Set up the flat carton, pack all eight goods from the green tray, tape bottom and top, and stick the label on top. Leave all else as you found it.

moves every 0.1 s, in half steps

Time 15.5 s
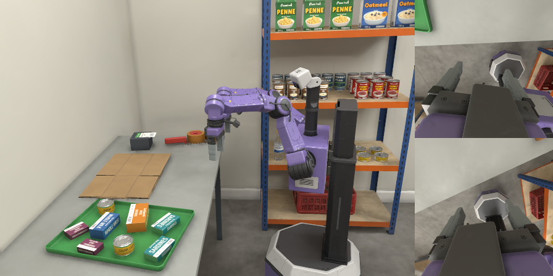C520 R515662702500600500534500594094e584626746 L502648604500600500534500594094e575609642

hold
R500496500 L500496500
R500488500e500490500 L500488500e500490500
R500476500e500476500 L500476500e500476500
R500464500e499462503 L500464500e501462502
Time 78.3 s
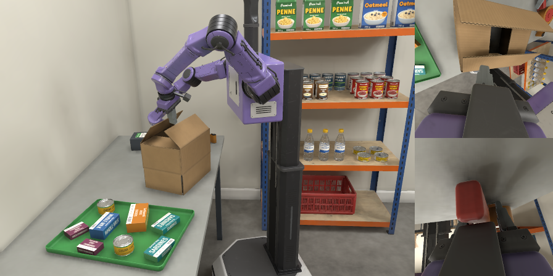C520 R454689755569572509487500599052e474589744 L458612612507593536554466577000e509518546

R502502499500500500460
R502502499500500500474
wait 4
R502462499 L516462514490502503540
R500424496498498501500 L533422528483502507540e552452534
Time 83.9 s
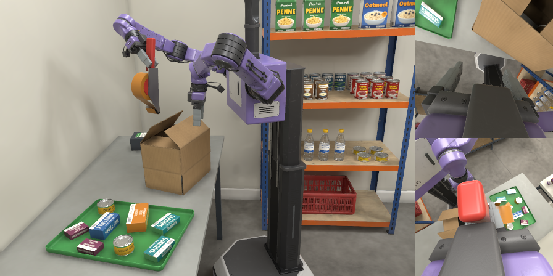C520 R443552612554571454451483415026e460547699 L486611606492600500509500600094e515531531

B488500535
B494500518
R496498505498500501500 L497500504
hold
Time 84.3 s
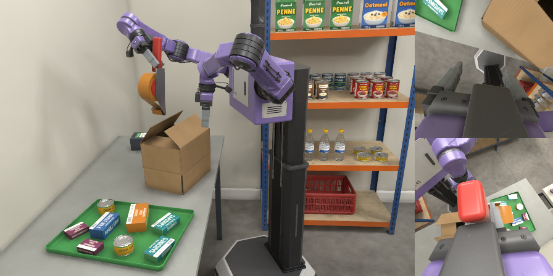C520 R449551605556571458455483412026e460547693 L492611602491600501503500600094e525531529

hold
hold
hold
hold
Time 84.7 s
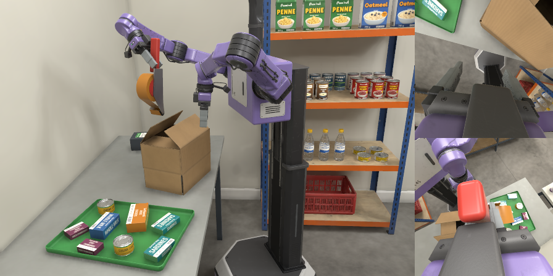C520 R448551606556571457455483412026e460547693 L490611603491600500504500600094e525531529

hold
hold
hold
hold
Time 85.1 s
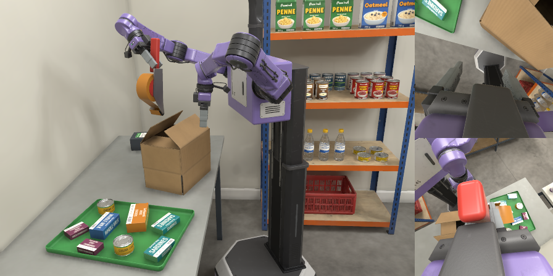C520 R447552607556571457455483412026e460547693 L490611603491600500504500600094e525531529

hold
R504496498499500498500 L497498506499496503500
R499496498500498482500 L457498539499480516500
R492498498499496469500 L414496577498462530500e442452601
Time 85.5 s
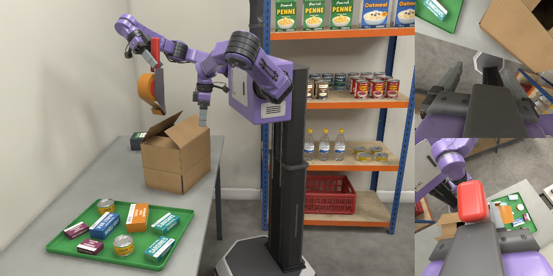C520 R448551606560568458455485412026e460547692 L487611606487599499498500600094e523530531

R486516494494500467500 L385492608496448536500e426442646
R480538492488506477500 L379490623496442531500e427450670
R480558488485512492500 L390488630499438519500e435470677
R481570485486512503500 L403490633501436506500e442494673
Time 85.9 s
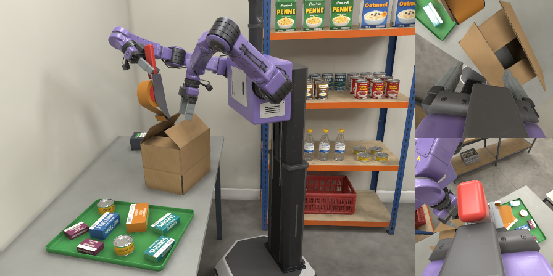C520 R444558604566557452450486414026e458554691 L467609626474596490464500593094e511521558

R480576479492508511500 L417506625504440498500e445522661
R478580475499502514500 L431528609505446493500e449542638
R475582470506494520500 L455564574506464494500e457552598
R475584470511488521500 L477590537e464552560
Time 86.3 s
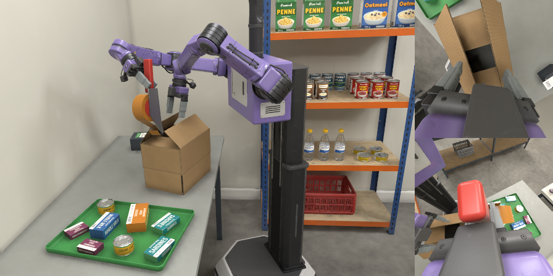C520 R440572600561562451451481415026e457560692 L456615644481597484439501579094e503526583

R483596477513488516500 L494598510e471544531
R493610488511494508500 L500588500e476538519
R502616499 L504576500500500500500e479534516
R503608510504500500500 L503566501
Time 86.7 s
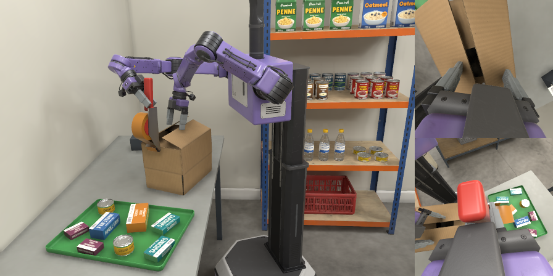C520 R439591598560568458456484412026e457565687 L456629644481597485438500579094e498533587

R507580521 L501552502
R511554530 L502542499
R517526536 L502530499
R519508540
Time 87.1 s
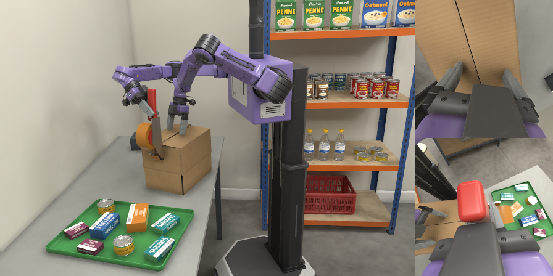C520 R441600602560569459455486412026e456571693 L456634645481597486438499579094e497536589

R518500538 L502516499
R514498535
hold
R507500517
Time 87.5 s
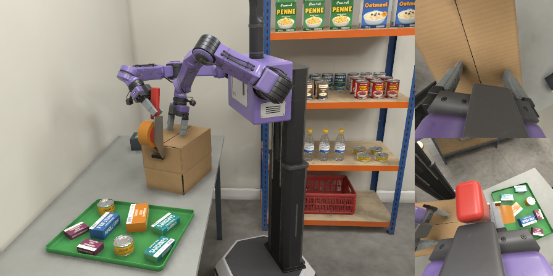C520 R443600607558568455455480413027e456572702 L456635645481597486438499578094e497536589

hold
hold
hold
R502482504 L500508496
R500466500e499480478 L500506496
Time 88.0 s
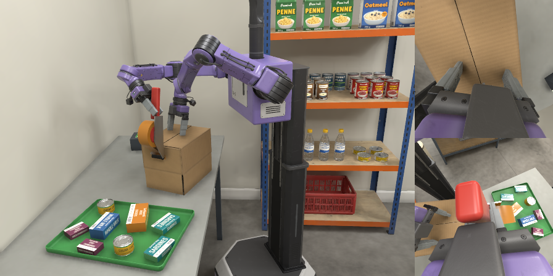C520 R443600607558568455456481413027e456572702 L456635645481597486438499579094e497536589

R499452498e499474473
R502450499
R502454499
R502456499
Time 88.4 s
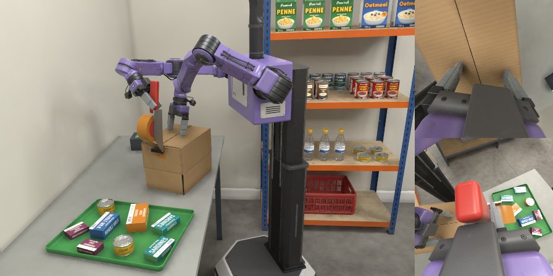C520 R443592606559568457456483412027e456568699 L456635645481597486438499579094e497536589

R501462497
R500468496502500499500
R502476499
R505484504498500501500
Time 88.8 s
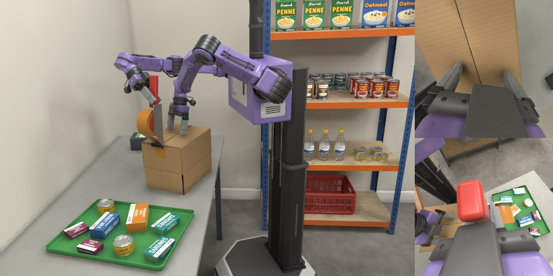C520 R443587605559569458455484412026e456565698 L456635645481597486438499579094e497536589

R509490513
R513496525
R517500532497498499500
R519502535 L502506495
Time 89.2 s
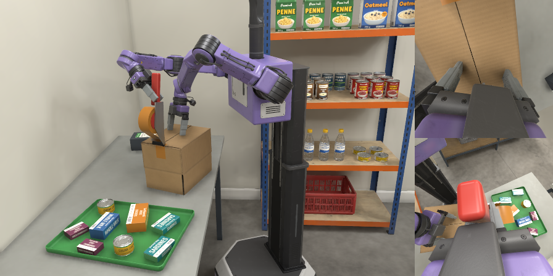C520 R445585608558568455456480413026e456565703 L456635645481597486438499579094e497536589

R514504527 L506492490500502500500
R507504514 L517478477504504498500
L548470450512510496500e517460421
Re499508498 L580476421517516493500e527454379
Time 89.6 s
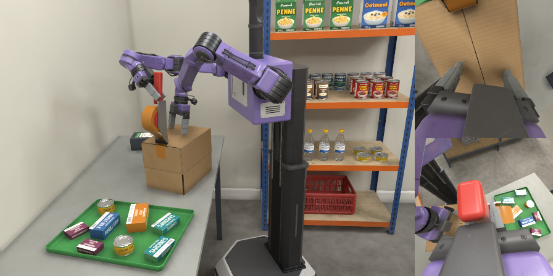C520 R447585612559568456456482412026e456565706 L459632642482598488440499580094e498533584

L601492401523522492500e534464351
L604510397524524490500e538484346
L584528419520520491500e528504379
R500504500500500500500 L558540447514514493500
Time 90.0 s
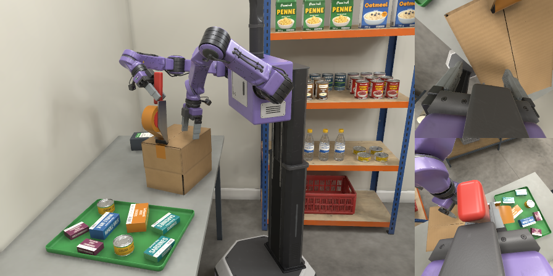C520 R447585611559568457456482412026e456566706 L475633625485599503450490586094e504528560

L529540473
L511528490
L504516498
hold
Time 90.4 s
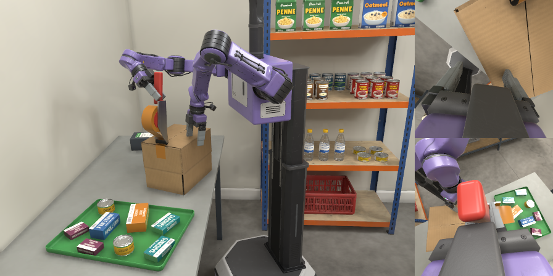C520 R447585612559568457456482412026e456566706 L478637622487599507453487587094e504530555

hold
L502508499
hold
R502504508498500501500
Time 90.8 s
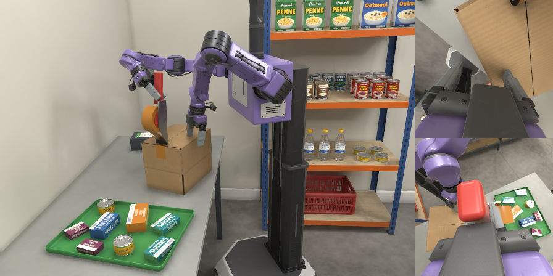C520 R447585611559568457456482412026e456566706 L479637622486599508452487587094e504530555

R521506543491500505500
R544508588484500508500
R562510626476500510500
R571514643473498512500
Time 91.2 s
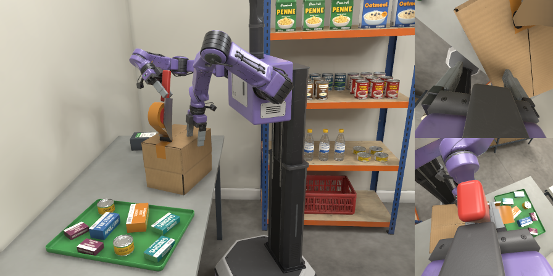C520 R455586625555566449457470415026e460569722 L479637622486599508453486587094e504530555

R573518647471498513500
R574520644471498513500
R574524644473498512500
R572528645475498513500
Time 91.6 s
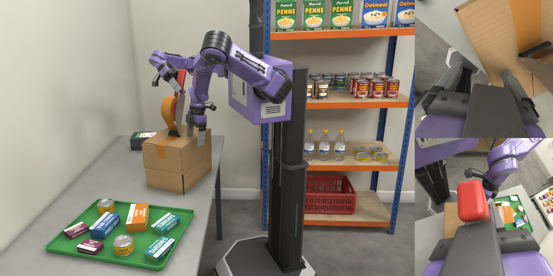C520 R467588650549559436461449423026e480574751 L479637622486599508453487587094e504530555

R571532643475498513500
R569534642475498513500
R569538640477498512500e700452557
R568540636479498511500
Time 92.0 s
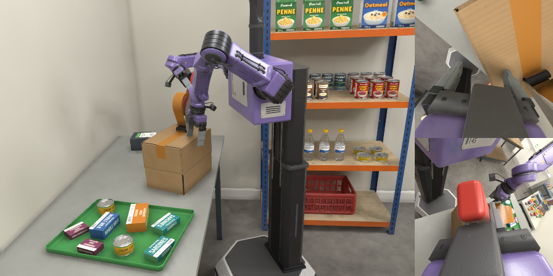C520 R477593670544551426466434433026e514569769 L479637622486599508452487587094e504530555

R565540631481498510500
R560536622486498507500
R549528601491498505500
R538520580496498502500
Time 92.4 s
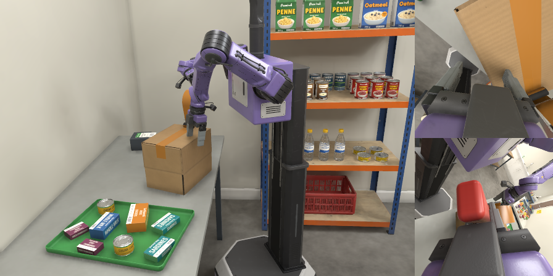C520 R489598693540542419472421445026e542563768 L479637622486599508452487587094e504530555

R528512562498500501500e555480484
R524506553498500501500
R520500546498500501500
R518498538498498501500
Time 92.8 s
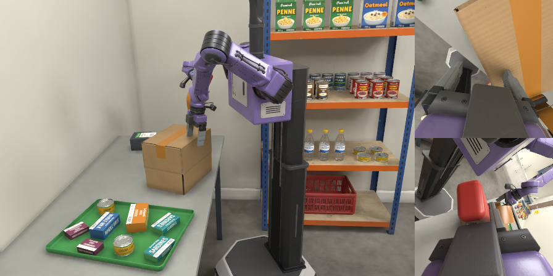C520 R493599701540541418473420446026e551560766 L479637622486599508452487587094e504530555

R512504527
R507514517
R501528506
R496534497
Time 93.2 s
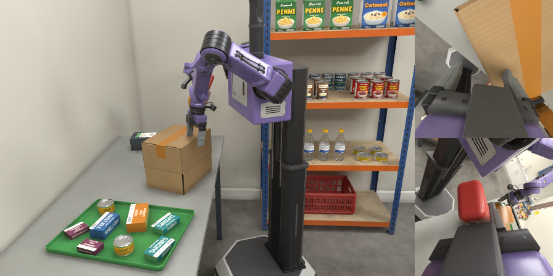C520 R494602704540541418474420447026e552560765 L479637622486599508452487587094e504530555

R490526481
R483512468
R486500469
hold
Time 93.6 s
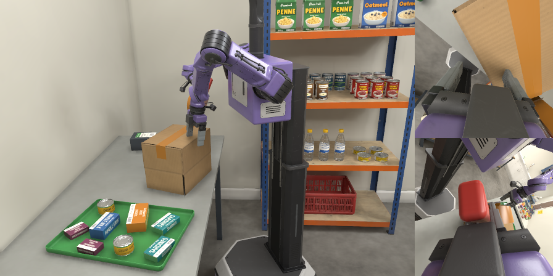C520 R492605701541543420473422444026e549562766 L478637622486599508452487587094e504530555

R496494488
hold
hold
R497504495 L503510501
R497514495
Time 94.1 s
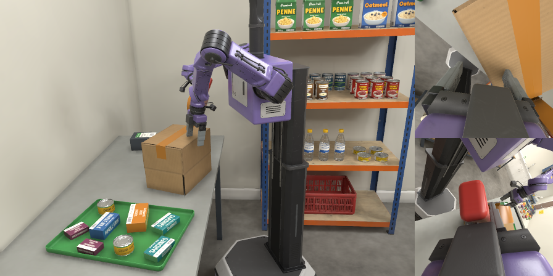C520 R492605700541543420473422444026e548562767 L478637622486599507452487587094e504530555

R497526495
R497534495e490504503
R497536495
R496534493
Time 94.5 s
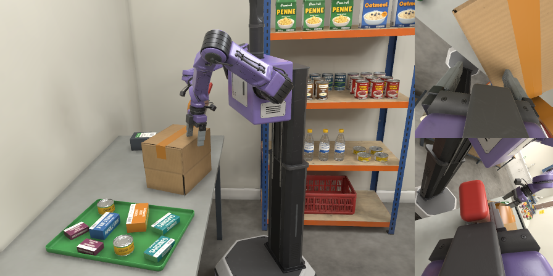C520 R492612700541543419473422444026e546562767 L478637622486599508452487587094e504530555

R494514485498500501500
R490494476505500497500
R486478469511500494500
R485474467511502494500
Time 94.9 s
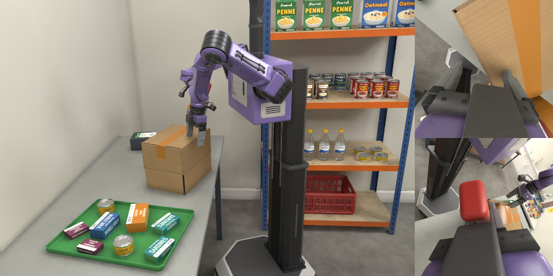C520 R491612697543548423470428438026e543562768 L478637622486599508452486587094e504530555

R485474467511502494500
R483476468509500495500
R487482475505500497500
hold
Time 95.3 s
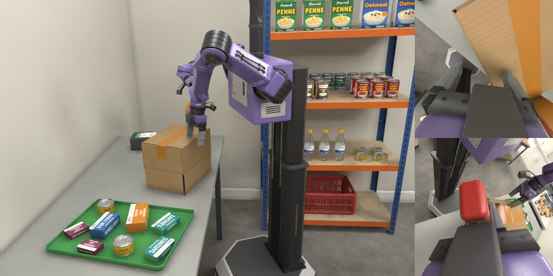C520 R489609693545553429466436431026e538562769 L478637622486599508452486587094e504530555

hold
hold
R513498529485502506500
R532494565478502509500 L502506499
R543472590474502511500 L502486499
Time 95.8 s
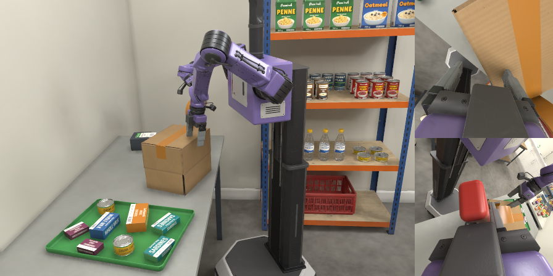C520 R491608697544550425467431435026e543562768 L478637622486599508452486587094e504530555

R542450593479500511500e588468469 L504462500
R520450580491502509500e555466475 L503440501
R490474566506508506500 L502436499
R457532556528516501500 L500454496e518488483
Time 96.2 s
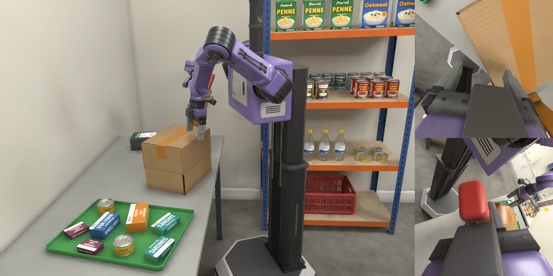C520 R496602710540547421471425441026e555557763 L479631622487599507453488587094e508527553

R433584553545524494500 L498474496
R429610549553532488500
R434606546553540485500
R446586542550548483500
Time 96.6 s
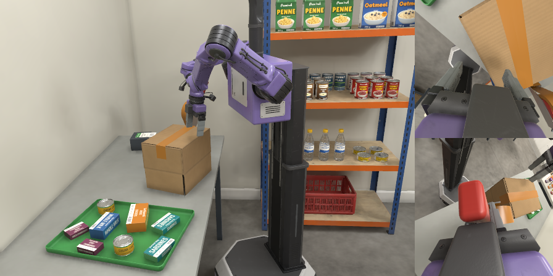C520 R484617720531566432455447428026e548558766 L478626622487599506453488587094e509526552

R455570540549552481500 L502500499
R461558534546554480500
R465552532545554478500
R467546531542554478500e473476501 L500500500
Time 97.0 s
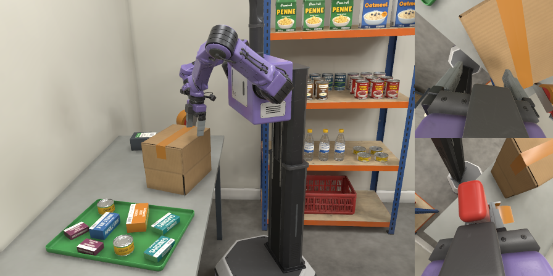C520 R477629726521581445428475435026e544557767 L479626622487599506453488587094e509526552

R469544532542556478500
R471540531542556478500
R473538530542558478500
R473536530542556478500
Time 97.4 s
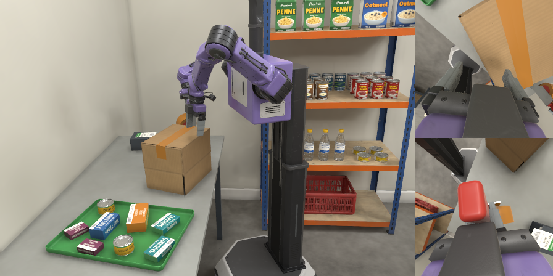C520 R472637732518590461409501459026e538553767 L479626622487599506453488587094e509526552

R474538532543556479500
R476538531543556479500
R477538530543556479500
R477536530542556478500
